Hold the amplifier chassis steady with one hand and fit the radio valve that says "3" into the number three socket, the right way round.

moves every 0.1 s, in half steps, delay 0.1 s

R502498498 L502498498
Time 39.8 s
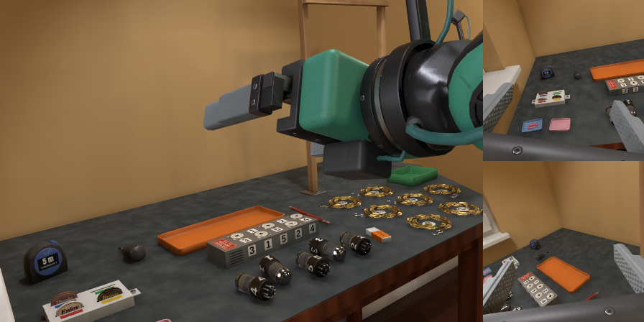C511 R594498499400507503504506600110e709561474 L508512344442518580580534550110e591578293

R502504498 L502504498
R502516498e500518500 L502518498e500518500
R502534498e500536502 L502534498e500536500
R502546498e500546498 L500548498e502546502
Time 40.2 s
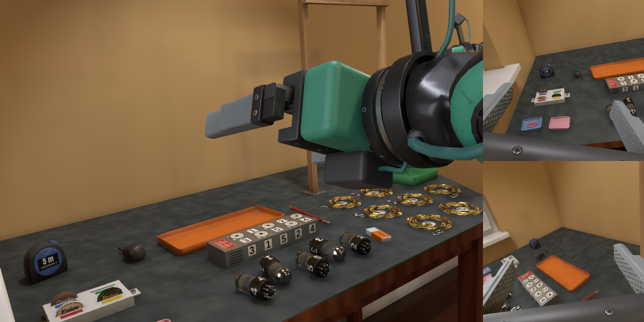C511 R594500499400507503504506600110e709563473 L508515344442518580580534550110e592579293

R500548498e500546494 L500548498e506546502
R502546498e500544496 L502546498e506544500
R502540498e500542500 L502540498e502542500
R502534498e498538506 L502534498e496540500
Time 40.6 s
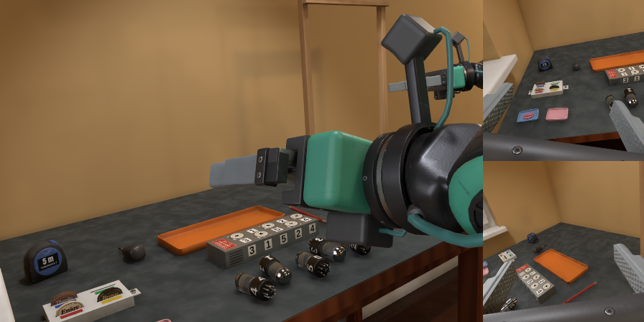C511 R594511499400507503504506600110e709573472 L508525344442518580580534550110e593589293

R502522498e497530514 L502522498e486532501
hold
hold
hold
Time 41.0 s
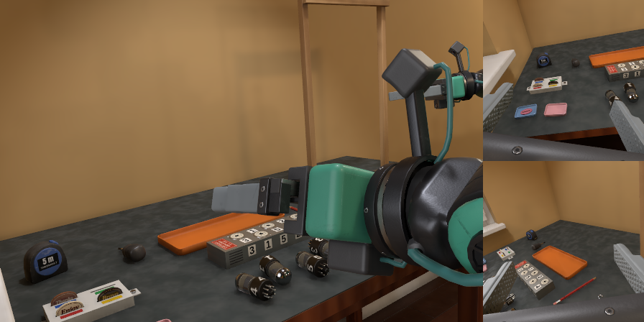C511 R594515499400507503504506600110e709579474 L508529344442518580580534550110e591596293

hold
hold
R482510501502498494484 L507508520489504511460
R464520500505498488500 L513518543477508521460
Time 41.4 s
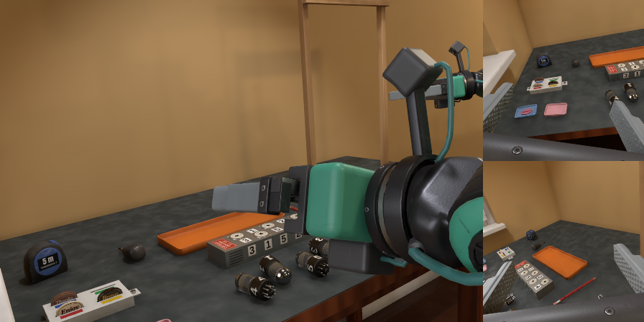C511 R594515499400508503504505600110e709579474 L508529344442518580579535549110e591595293

R448530497507496482500 L518524561468510530460
R437536490507494478500 L522528571462514536462
R435538478509492475500 L524528575458518541500
R436538468508492473500 L526528573458518541500
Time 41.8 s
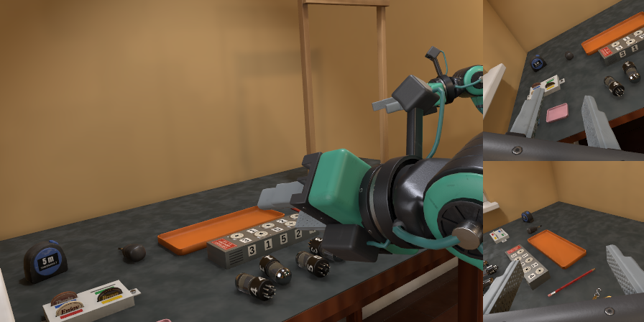C511 R582523498402522500500500600094e705573484 L512535358444526579571564529042e592596291

R438538462510490471500 L526526571458520539500
R440538461510490471500 L528524570458522539500
R440538463508490471500 L526524571458522539500
R438538466508488471500 L526526571460524538500
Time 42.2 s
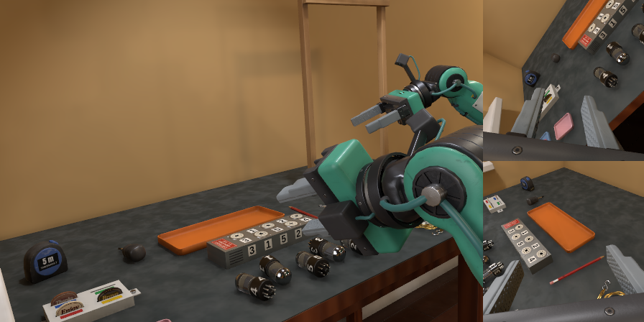C511 R568531490409542496493494600094e697561499 L517541374447535578551586496042e588593288

R438538470508486469500 L526526569460526538500
R440540471508486469500 L526526567460526538500
R440540471508488471500 L526524567462528536500
R438538472508486471500 L528524566462530536500
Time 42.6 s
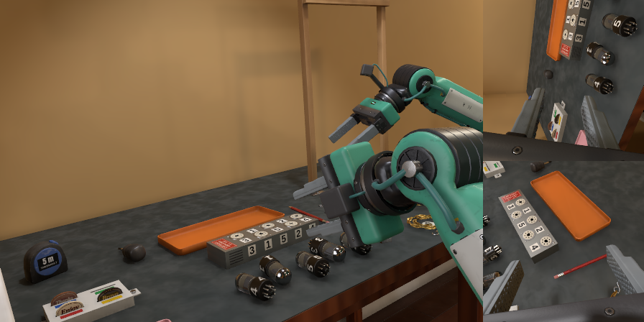C511 R555541485421561492483490598094e682547511 L522547390451543575521590462042e579589289

R438536470506484472500 L526524565462530536500
R438538470506484472500 L524526565464532536500
R440538471506484472500 L524526565464532534500e447464523
R440538473506484472500 L526526563464534534500
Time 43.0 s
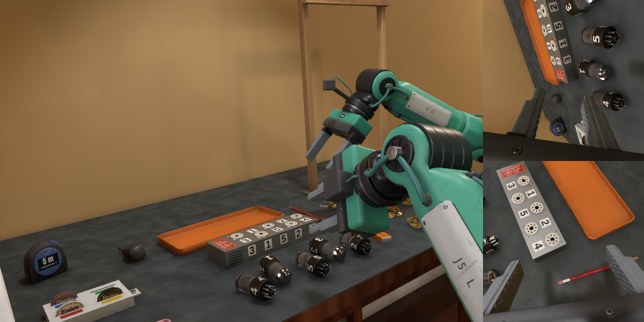C511 R541550479437577488470490595094e658549510 L527553405455551573486577437042e569583293

R442538473506484472500 L526526563466536534500
R442540473506484470500 L524528563466536534500
R442540473504484472500 L524528563466536534500
R444540475504484472500 L524530561468538532500
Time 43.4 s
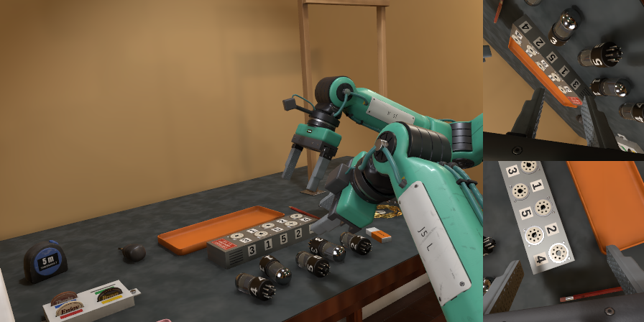C511 R528559474457589485457495590094e636549504 L532559419459559570451550429042e559575300

R453536479503484476500 L521528553472536530500
R461532480503486480500 L519526545475530525500
R471526484501492488500 L516524535485520515500
R479518489 L512520527492512506500
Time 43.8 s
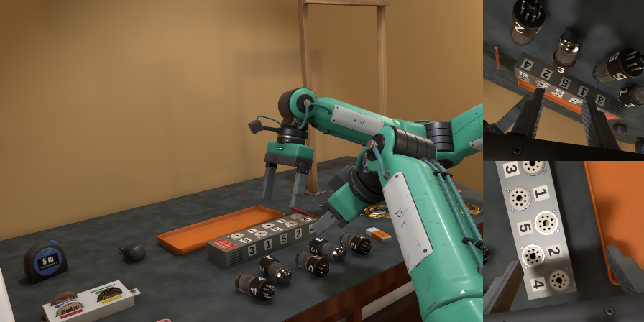C511 R518567470475595482447502585094e619547497 L536566430463565566427523436042e552568308

R492510494 L507512514
R498500498502500500500
L502498498500500500500
hold
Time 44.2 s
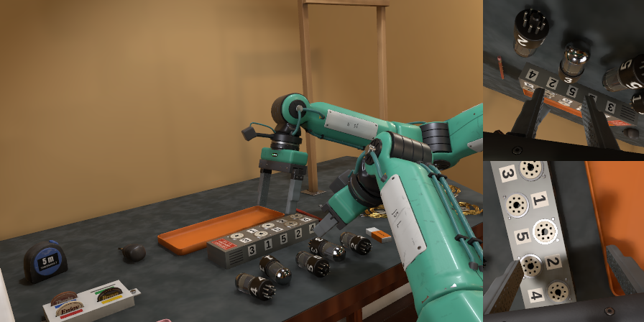C511 R516569470476596483446502584094e616547495 L537568433464566566424521438042e552568311

R502498498
hold
R502496498 L502496496
R504496498
L502496496
R502496498
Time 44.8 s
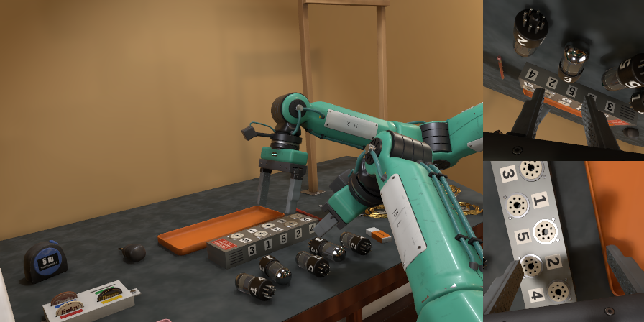C511 R516569469476596483446502584094e616547495 L537568433464566566424521438042e552567311

hold
hold
R501486490498500502500 L500512506496502506500e494494506
R501474480494500506500 L501528512491502513500
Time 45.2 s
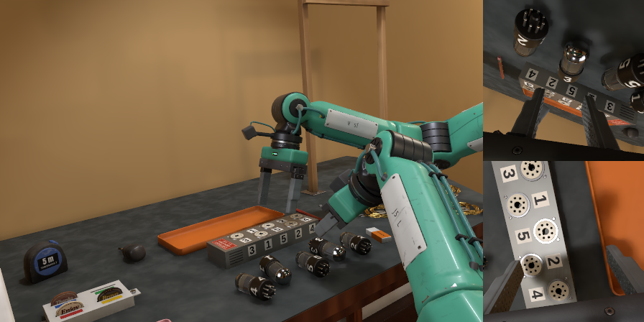C511 R516569470476596483446502584094e616546495 L537568433464566566424521438042e552567311

R498470470493498514500 L499538512
R498476460491496519500 L498542506
R498492460491496519500e516528491 L500540500
R498508466491498517500 L500530498
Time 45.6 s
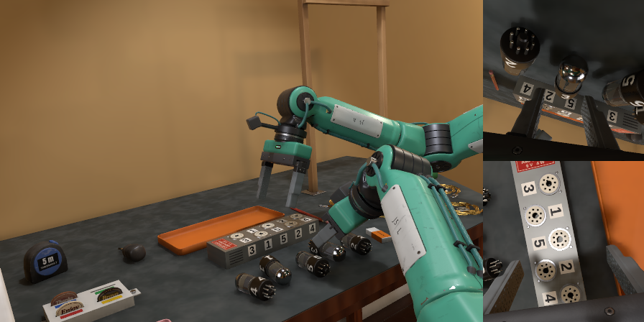C511 R516564464468592478445501583094e617548495 L537576435461567564423514438042e553568312

R501518478495498510500 L500520498
R501516490 L500512498
R500508496500500502500
R500500496 L502500498
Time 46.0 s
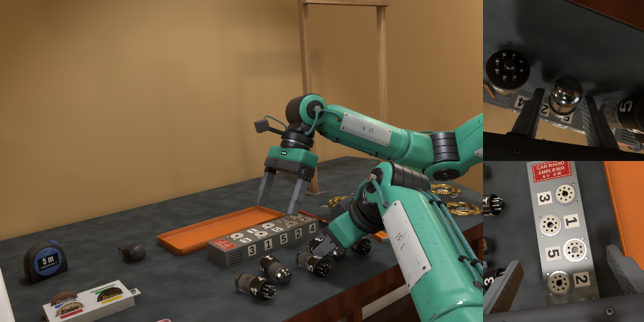C511 R516567459462588474444500583094e620553494 L536581435461566564423514438042e555570311

hold
R502498498
R502500500 L502498498500500500473
R508512504
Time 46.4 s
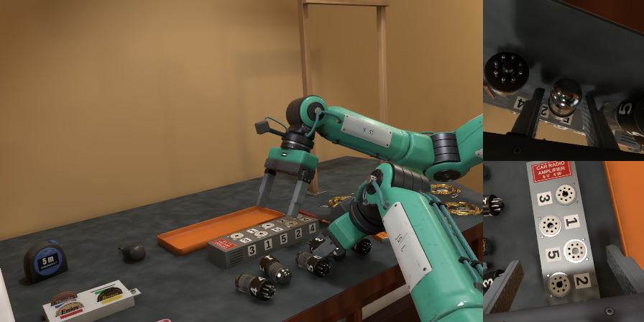C511 R515567459461588474444500583094e621553494 L537581435461566564423514438042e555570311

R514528507500498500500
R510542503
R502548498 L500494498
R500542496 L498468498
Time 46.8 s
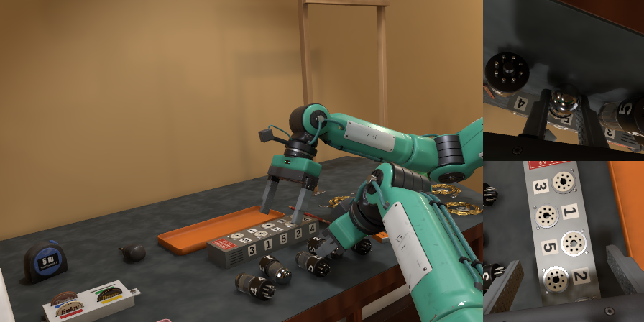C511 R517573460461588473443500582094e624555494 L537581435461566564423514438028e555570311

R500532498 L494440500504496494500
R502520498 L488428505511488477500
R502512498500500500462 L480432507516478461500e492488529
R500504498 L474440508517474455500
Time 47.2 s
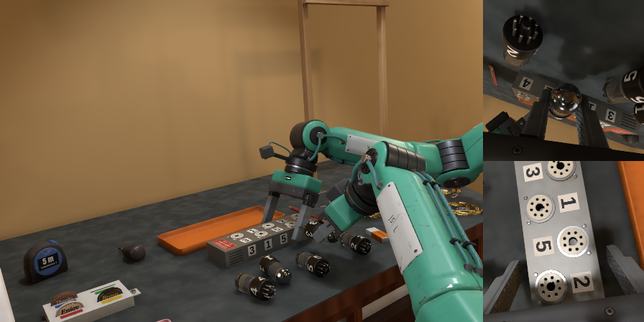C511 R517580460461588473443500582094e625558493 L535571436463567564427522435028e553568314

L472450508517472453500
L471460510517472451500
L471468510515472451500
L469474510513470453500
